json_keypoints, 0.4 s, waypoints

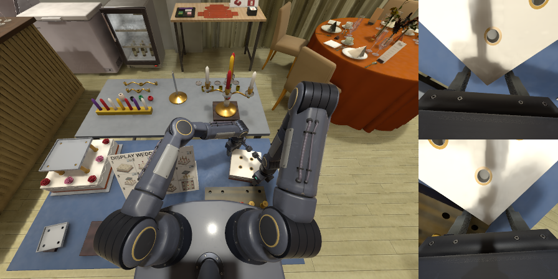R 318 -281 18, -2 -1 -100, 55 -83 0, 66. L 500 -160 17, 2 1 -100, -56 83 0, 66. Base. Head -1 56. Camera 45 -4 827, 56 -1 -83, -3 -100 0
{"right": {"points": [319.9, -280.6, 137.5, 294.2, -245.1, 17.7, 341.9, -317.3, 17.4]}, "left": {"points": [497.8, -161.8, 137.1, 475.7, -124.8, 17.1, 523.5, -195.9, 17.0]}, "base": [0.0, 0.0, 0.000], "head": [-0.026, 0.977]}

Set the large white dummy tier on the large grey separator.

{"right": {"points": [320.8, -280.4, 137.2, 295.8, -247.1, 17.2, 341.8, -316.8, 17.3]}, "left": {"points": [497.4, -162.6, 137.1, 476.3, -127.0, 17.1, 522.3, -195.6, 17.1]}, "base": [0.0, 0.2, 0.000]}
